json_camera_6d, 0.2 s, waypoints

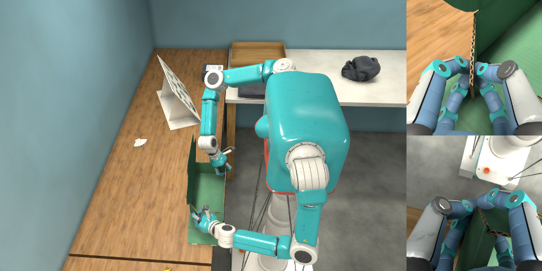R 110 175 1675, 43 66 62, -50 74 -45, 6, tips 0 -4 120, 12 0 118, 0 16 119, -8 0 120. L -29 347 1468, -56 -20 80, 40 -92 5, 0, tips 0 5 121, 9 0 121, 0 -8 122, -7 0 122. Base. Camera 2102, -4 -74 -67
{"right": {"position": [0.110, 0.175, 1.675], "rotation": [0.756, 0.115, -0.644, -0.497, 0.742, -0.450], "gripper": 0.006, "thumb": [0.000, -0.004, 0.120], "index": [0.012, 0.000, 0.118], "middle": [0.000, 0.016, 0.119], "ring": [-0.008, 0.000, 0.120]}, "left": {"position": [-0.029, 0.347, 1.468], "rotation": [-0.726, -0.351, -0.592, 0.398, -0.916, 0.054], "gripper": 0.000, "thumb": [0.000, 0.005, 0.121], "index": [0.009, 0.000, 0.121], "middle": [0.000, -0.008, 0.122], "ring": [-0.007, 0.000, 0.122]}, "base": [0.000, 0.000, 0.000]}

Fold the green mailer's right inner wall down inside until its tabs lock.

{"right": {"position": [0.108, 0.186, 1.681], "rotation": [0.752, 0.131, -0.647, -0.526, 0.710, -0.468], "gripper": 0.000, "thumb": [-0.001, 0.006, 0.113], "index": [0.010, -0.002, 0.118], "middle": [-0.003, 0.006, 0.115], "ring": [0.007, -0.002, 0.111]}, "left": {"position": [-0.027, 0.359, 1.478], "rotation": [-0.743, -0.349, -0.571, 0.385, -0.921, 0.063], "gripper": 0.000, "thumb": [0.000, -0.017, 0.103], "index": [-0.023, 0.000, 0.094], "middle": [0.000, 0.024, 0.093], "ring": [0.026, 0.000, 0.091]}, "base": [0.000, 0.000, 0.000]}
